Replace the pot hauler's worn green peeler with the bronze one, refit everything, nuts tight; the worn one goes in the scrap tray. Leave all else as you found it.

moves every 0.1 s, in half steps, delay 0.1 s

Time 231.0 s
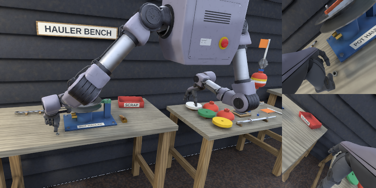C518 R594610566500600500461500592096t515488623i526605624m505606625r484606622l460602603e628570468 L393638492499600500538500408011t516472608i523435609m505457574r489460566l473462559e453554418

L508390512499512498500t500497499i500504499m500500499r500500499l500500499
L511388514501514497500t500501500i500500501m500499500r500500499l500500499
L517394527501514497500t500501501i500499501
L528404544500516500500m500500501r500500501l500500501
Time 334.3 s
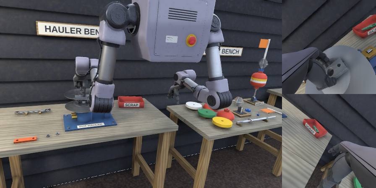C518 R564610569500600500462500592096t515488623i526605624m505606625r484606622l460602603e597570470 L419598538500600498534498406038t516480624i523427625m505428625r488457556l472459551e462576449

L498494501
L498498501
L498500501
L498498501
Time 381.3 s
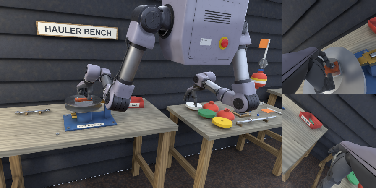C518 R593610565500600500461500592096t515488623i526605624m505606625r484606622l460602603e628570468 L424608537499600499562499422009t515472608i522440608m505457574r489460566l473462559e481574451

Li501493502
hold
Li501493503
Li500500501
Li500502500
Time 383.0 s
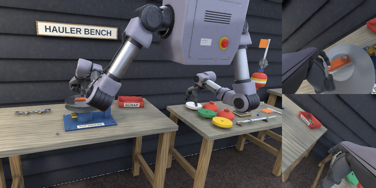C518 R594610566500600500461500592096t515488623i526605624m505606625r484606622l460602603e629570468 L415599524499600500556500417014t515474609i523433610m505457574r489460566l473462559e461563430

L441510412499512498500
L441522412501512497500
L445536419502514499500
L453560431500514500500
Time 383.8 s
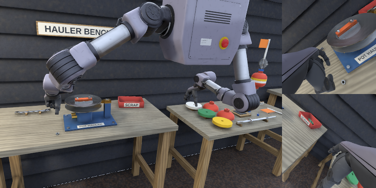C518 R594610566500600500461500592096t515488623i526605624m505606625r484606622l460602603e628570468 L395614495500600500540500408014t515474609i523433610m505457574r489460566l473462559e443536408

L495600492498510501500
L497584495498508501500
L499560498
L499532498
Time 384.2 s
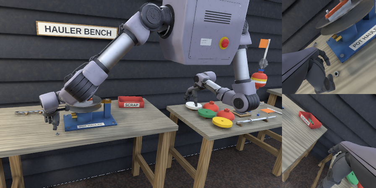C518 R594610566500600500461500592096t515488623i526605624m505606625r484606622l460602603e628570467 L393637492500600500533500406014t515474609i523433610m505457574r489460566l473462559e452552418

L497512499
hold
L500500500
hold
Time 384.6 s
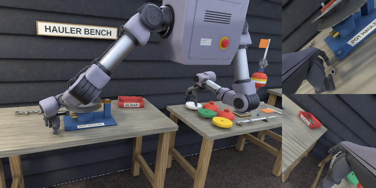C518 R594610566500600500461500592096t515488623i526605624m505606625r484606622l460602603e628570468 L393641492500600500532500405014t515474609i523433610m505457574r489460566l473462559e453554421

hold
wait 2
L500510500500490500500
L502520499500484500500
L504526500502486499500
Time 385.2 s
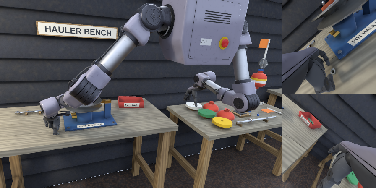C518 R594610566500600500461500592096t515488623i526605624m505606625r484606622l460602603e628570468 L393642492500600500536500407014t515474609i523433610m505457574r489460566l473462559e454555421

L503522501500492500500
hold
L500504500
hold
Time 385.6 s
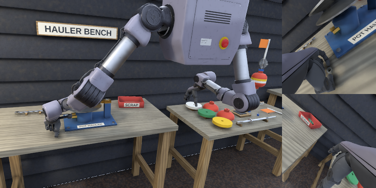C518 R594610566500600500461500592096t515488623i526605624m505606625r484606622l460602603e628570468 L394646492500600500541500409014t515474609i523433610m505457574r489460566l473462559e456558424

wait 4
L497500499
hold
hold
hold
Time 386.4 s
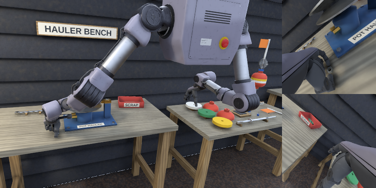C518 R594610566500600500461500592096t515488623i526605624m505606625r484606622l460602603e628570468 L393646492500600500541500409014t515474609i523433610m505457574r489460566l473462559e456558424

Lt500497500i500502500
Lt500494500i499505500
Li499505500
Li499505500
Li499505500
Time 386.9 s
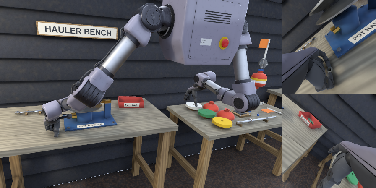C518 R594610566500600500461500592096t515488623i526605624m505606625r484606622l460602603e628570468 L393646492500600500541500409006t515469609i522438610m505457574r489460566l473462559e456558424

Li499506500
Lt500501499i500502499
Lt501497497i500503497m500500497r500500498l500500498
Lt502492496i500505495r500500497
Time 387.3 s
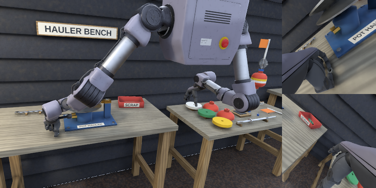C518 R594610566500600500461500592096t515488623i526605624m505606625r484606622l460602603e628570468 L393646492500600500541500409006t515470609i522441610m505457574r489460566l473462559e456558424

Lt501493497m500500497r500500497l500500497
Lt501492498i499508497m500500497r500500497
Lm500500497r500500497l500500498
Lm500500497r500500497l500500498
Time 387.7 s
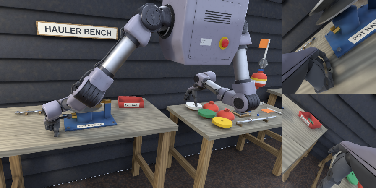C518 R594610566500600500461500592096t515488623i526605624m505606625r484606622l460602603e628570468 L393646492500600500541500409004t515468608i522441609m505457570r489460562l473462556e456558424

Lt501492497m500500497r500500497l500500498
hold
L500498500m500500497r500499497l500499498
L500492500
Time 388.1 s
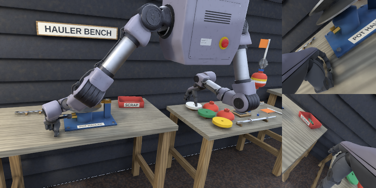C518 R594610566500600500461500592096t515488623i526605624m505606625r484606622l460602603e628570468 L393646492500600500541500409004t515468608i522442610m505457566r489460558l473462554e456558424

L500480500
L501462502500498500500m500499498r500499499l500499499
L503444505500496500500
L505422511502488499500
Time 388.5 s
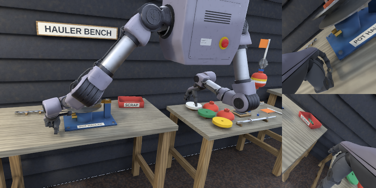C518 R594610566500600500461500592096t515488623i526605624m505606625r484606622l460602603e628570468 L394640492500600500542500409004t515468608i522442610m505456564r488458556l472461552e455556421

L508408519502482499500
L509396525500478500500
L510392530500476500500
L512394533500474500500
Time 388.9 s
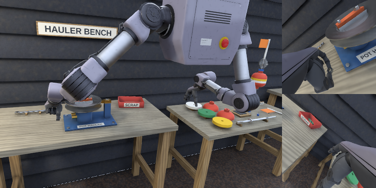C518 R594610566500600500461500592096t515488623i526605624m505606625r484606622l460602603e628570468 L395621496499600500553500415004t515468608i522442610m505456563r488458556l472460552e451547412

L516398542502472499500
L523412557501470497500
L529424574502470499500
L533452588500472500500
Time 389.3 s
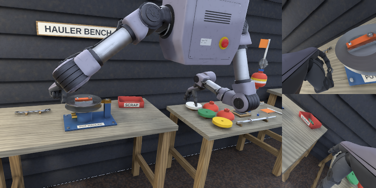C518 R594610566500600500461500592096t515488623i526605624m505606625r484606622l460602603e628570468 L399601506500600500569500428004t515468608i522442610m505456563r488458556l472460552e445540410

L537476598500472500500
L540492603499474498500
L538500599499478498500
L528518570498486501500
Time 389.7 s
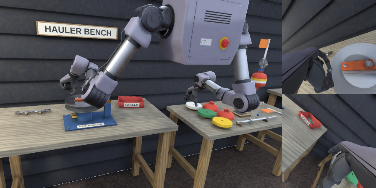C518 R594610566500600500461500592096t515488623i526605624m505606625r484606622l460602603e628571467 L406596525500600501582500442004t515468608i522442610m505456563r488458556l472460552e460563435

L517532541498492501500
L507530515
hold
hold
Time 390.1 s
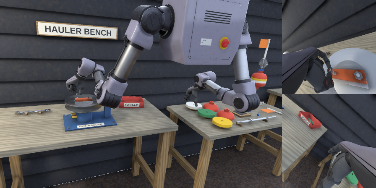C518 R594610566500600500461500592096t515488623i526605624m505606625r484606622l460602603e628570468 L409601533500600500585500447004t515468608i522442610m505456563r488458556l472460552e471570451

hold
hold
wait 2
L501506497500498500500
L501512497500496500500
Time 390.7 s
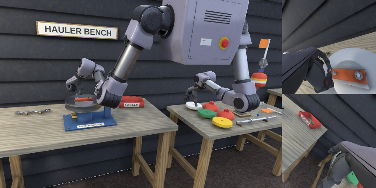C518 R594610566500600500461500592096t515488623i526605624m505606625r484606622l460602603e628570468 L409601533500600500585500447004t515468608i522442610m505456563r488458556l472460552e471570451

L502516499500494500500
L502514499
L502512499
L500510500
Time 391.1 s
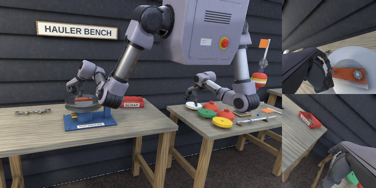C518 R594610566500600500461500592096t515488623i526605624m505606625r484606622l460602603e628570468 L409604533500600500586500449004t515468608i522442610m505456563r488458556l472460552e472571452

L500508500
L500508500
L500508500
L500508500
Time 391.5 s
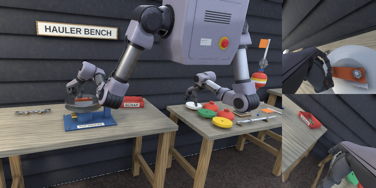C518 R594610566500600500461500592096t515488623i526605624m505606625r484606622l460602603e628570468 L409605533500600500586500449004t515468608i522441610m505456563r488458556l472460552e473571451

L500504500500508500500t502493498i499509495m500499500r500499500l500499499
L500502500500520500500
L500502500500530500500
L501502502500538500500
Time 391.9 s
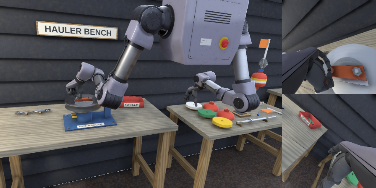C518 R594610566500600500461500592096t515488623i526605624m505606625r484606622l460602603e628570468 L409606533500600500581500442005t515468608i522442610m505455563r488457556l472460551e472571450

L501502502500540500500
L501502502500538500500
L502500499500524500500
L502500499
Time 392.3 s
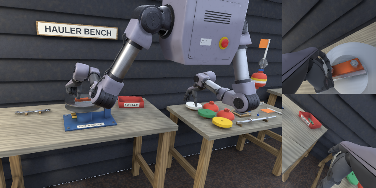C518 R594610566500600500461500592096t515488623i526605624m505606625r484606622l460602603e628570468 L409606533499600500563500422005t515468608i522442610m505455563r488457556l472459551e467568445

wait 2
Lt501496499i500505498
Lt501500500i500501500
Lt500501500i500499500
hold
Lt500501500i500499500
Lt500501500i500499500
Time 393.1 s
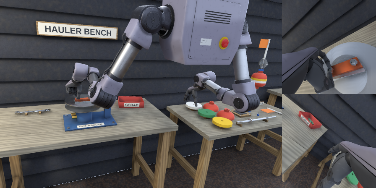C518 R594610566500600500461500592096t515488623i526605624m505606625r484606622l460602603e628570468 L409606533500600500562500421007t515469609i522440610m505455563r488457556l472459551e466568444

Lt500505500i500496500
Lt500504499i500495499
Lt500502500m500501502r500501502l500501502
Lt500499500m500501505r500501505l501502505
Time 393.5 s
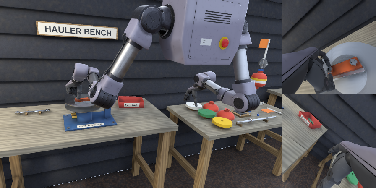C518 R594610566500600500461500592096t515488623i526605624m505606625r484606622l460602603e628570468 L409606533500600500562500421013t515473608i522435610m505455563r488457556l472460551e466568444

Lm500500506r500501505l501503505
Lm500500506r500501505l500502505
Li500501500m500500505r500501505l500500504
Lm500501504r500501504l500500503
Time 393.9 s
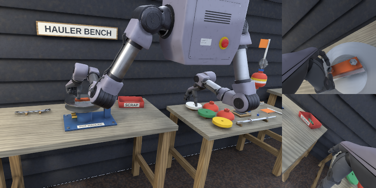C518 R594610566500600500461500592096t515488623i526605624m505606625r484606622l460602603e628570468 L409606533500600500562500421012t515472608i523434609m505456570r489459562l473463557e466568444

Lm500501503
L500502500
L502506499m500500501
L497508488
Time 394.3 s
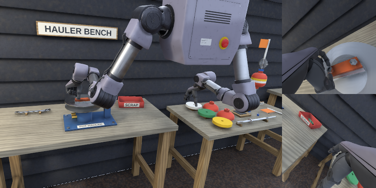C518 R594610566500600500461500592096t515488623i526605624m505606625r484606622l460602603e628570468 L409606533499600500562500421011t515472608i523435609m505457574r489459565l473463559e466568444

L490506470
L498502475
L525500505
L533500536
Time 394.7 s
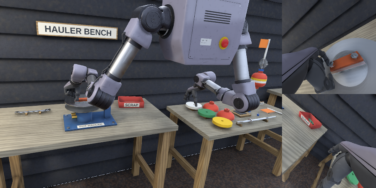C518 R594610566500600500461500592096t515488623i526605624m505606625r484606622l460602603e628570468 L408607529499600500562500421011t515472608i523434610m505457574r489459565l473463559e464566440

L522502552
L492502532i500503499
L461498494
L460498464
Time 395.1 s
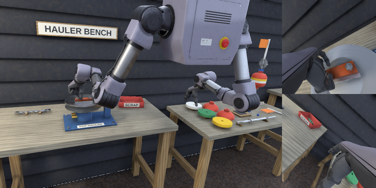C518 R594610566500600500461500592096t515488623i526605624m505606625r484606622l460602603e628570468 L412607537500600500562500421011t515472608i523435609m505457574r489459565l473463559e469569448

L480498451i500499500
L511500469
L539502506
L539502534
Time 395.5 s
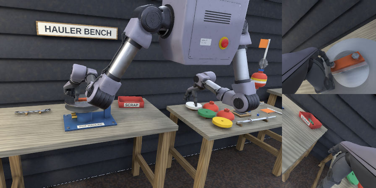C518 R594610566500600500461500592096t515488623i526605624m505606625r484606622l460602603e628570468 L408607529499600500562500421012t515472608i523434610m505457574r489459565l473463559e464566440

L521500551i500504499
L489502531
L459498496i500501500
L460498464
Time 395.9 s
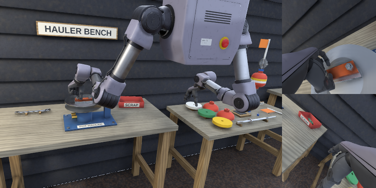C518 R594610566500600500461500592096t515488623i526605624m505606625r484606622l460602603e628570468 L410607537500600500562500421012t517473609i522435609m505457574r489459565l473463559e468569448

L482498450
L514500470
L539502506
L537502535
